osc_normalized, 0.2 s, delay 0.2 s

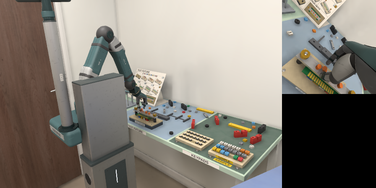R 107 -437 965, 2 0 -100, 4 -100 0, 14, tips 15 26 124, 16 67 125, 6 44 74. Base. Camera -987 507 1518, 72 -62 -30, -66 -74 -6

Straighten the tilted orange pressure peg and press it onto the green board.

[0.000, 0.000, 0.000, 0.000, 0.000, 0.000, 0.79, -0.001, 0.026, 0.000, 0.001, -0.027, 0.000, 0.000, 0.000, 0.000, 0.000, 0.000, 0.000]
